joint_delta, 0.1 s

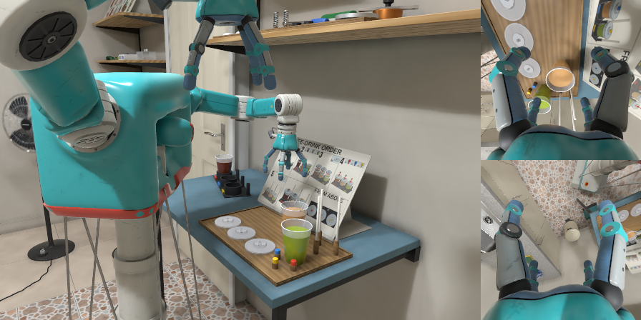R joints 110 92 -64 112 129 -115 -3, 302 -348 527, 0 0 -100, 54 84 0, 126, tips 0 -73 123, 72 0 123, 0 72 123, -72 0 123. L joints 54 60 -47 116 -99 100 140, 403 269 212, -2 1 -100, 20 98 0, 110, tips 0 62 123, 62 0 123, 0 -62 123, -62 0 123. Torso joints 576. Base. Camera 374 -874 549, -10 96 -25, 99 10 0

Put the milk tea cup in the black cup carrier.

R500500500501501501501500r500500500 L533423458442466488533501t500500500i500500500m500500500r500500500 B500500500
